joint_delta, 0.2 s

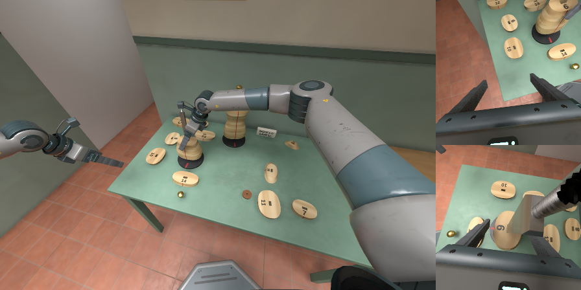R joints 91 12 -103 80 -86 50 -2, 696 103 148, 16 43 -89, 94 -35 0, 103. L joints 104 77 -116 114 -96 51 9, 584 425 167, 39 -23 -89, -49 -87 0, 122. Torso joints 701. Base. Camera 137 -5 668, 70 -7 -71, -9 -100 0

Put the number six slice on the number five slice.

R500501500500501501499500 B500500500
